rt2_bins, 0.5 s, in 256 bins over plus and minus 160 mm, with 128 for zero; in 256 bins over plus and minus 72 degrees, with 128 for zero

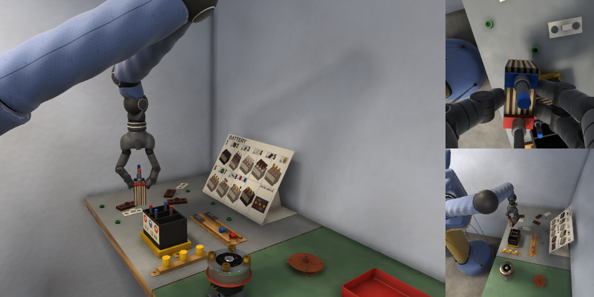R 600 -154 189, -1 0 -100, 82 -57 0, 31, tips 0 -27 176, 15 27 178, -15 27 178. Base. Camera -54 -1042 558, 76 61 -23, 63 -78 1

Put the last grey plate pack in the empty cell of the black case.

0 124 50 148 126 127 50 228 128 128 128 128 128 128 128 128 128 128 128 128
